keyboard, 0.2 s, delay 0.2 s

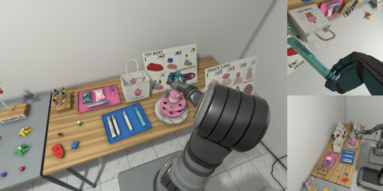R 162 433 515, 16 -4 99, -98 9 17, 16, tips 13 24 104, 18 53 105, 3 54 105. Base. Camera 775, 0 75 66, 100 0 0

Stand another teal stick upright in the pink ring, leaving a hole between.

> f37 x15
